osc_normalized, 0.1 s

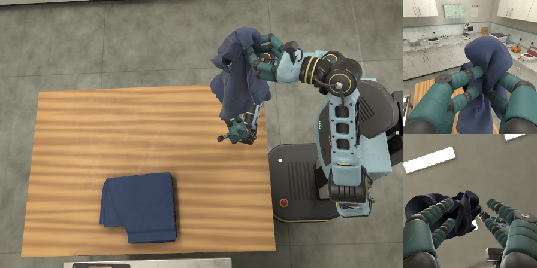R 445 -53 1126, 30 9 95, -29 96 0, 49, tips 19 -32 131, 19 33 131, -19 33 131, -19 -33 131. L 417 -60 1600, 88 -40 -26, -42 -91 0, 2, tips 18 30 130, 19 12 124, -19 9 126, -19 27 130. Base. Camera 499 382 2420, 4 -30 -95, -100 2 -5

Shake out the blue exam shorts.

[0.023, 0.008, 0.033, 0.000, 0.000, 0.000, 0.37, 0.000, -0.027, -0.006, 0.000, 0.019, -0.007, 0.000, 0.019, -0.007, 0.000, -0.019, -0.007, 0.000, 0.000, 0.000, 0.000, 0.000, 0.000, 1.00, 0.000, 0.000, 0.000, 0.000, 0.000, 0.000, 0.000, 0.000, 0.000, 0.000, 0.000, 0.000, 0.000, 0.000, 0.000]
